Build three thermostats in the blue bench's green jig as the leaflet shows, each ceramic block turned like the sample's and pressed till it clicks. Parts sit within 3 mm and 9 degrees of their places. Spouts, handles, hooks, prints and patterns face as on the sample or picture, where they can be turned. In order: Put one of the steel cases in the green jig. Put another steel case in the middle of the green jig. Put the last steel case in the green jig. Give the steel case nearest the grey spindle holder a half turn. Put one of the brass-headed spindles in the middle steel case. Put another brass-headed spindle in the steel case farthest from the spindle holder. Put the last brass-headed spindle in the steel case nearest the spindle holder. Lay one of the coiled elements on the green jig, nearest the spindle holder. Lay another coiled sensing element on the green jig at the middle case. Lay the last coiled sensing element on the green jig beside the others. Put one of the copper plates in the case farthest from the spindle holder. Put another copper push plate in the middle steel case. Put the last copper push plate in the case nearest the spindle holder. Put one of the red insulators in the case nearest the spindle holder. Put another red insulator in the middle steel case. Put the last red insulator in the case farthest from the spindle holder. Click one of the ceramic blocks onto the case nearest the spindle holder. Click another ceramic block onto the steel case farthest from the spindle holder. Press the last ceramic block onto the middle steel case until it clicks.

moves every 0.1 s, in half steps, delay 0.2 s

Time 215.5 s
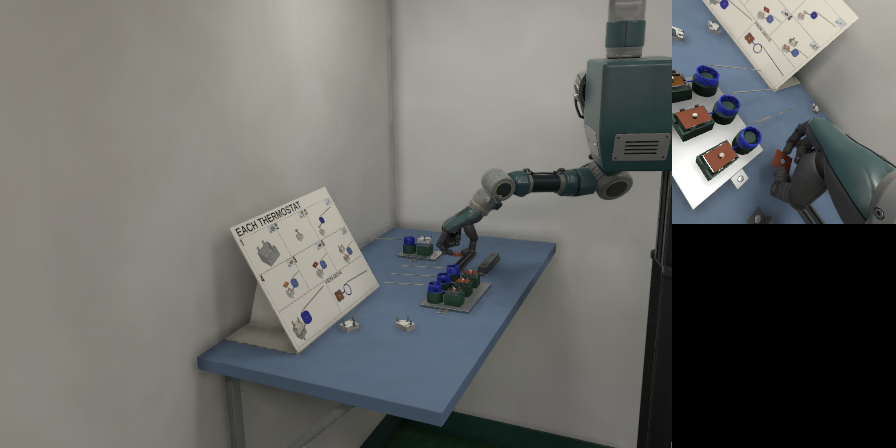C515 R575639672500600500400500495010t517528607i518563608m506544566r490541559l478540554e678591697

R476494372500414500500
R474500376500416498500
R476504384498422500500
R478510394498430500500e407522474
R482516416498446500500
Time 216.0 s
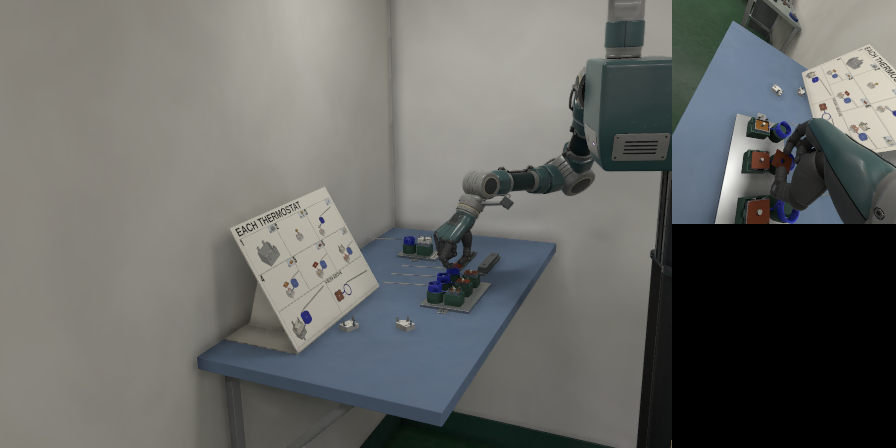C515 R568638641500600501428501430010t517528607i518563608m506544566r490542559l478540554e654592702

R487518438500460500500
R493518466500478500500
R498514484
R502510496
hold
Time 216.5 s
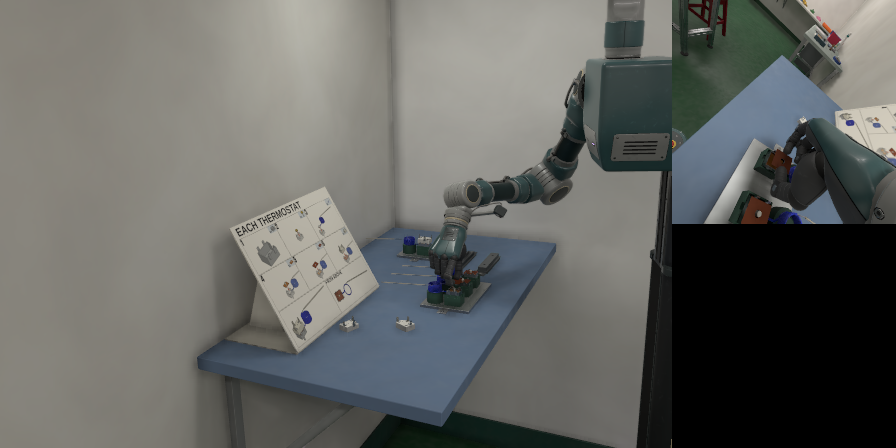C515 R565641628500600500453500412010t517528607i518563608m506544566r490542559l478540554e642595697

hold
R500500498
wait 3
R500502496502500500500
R498506496
R498510496504500502500
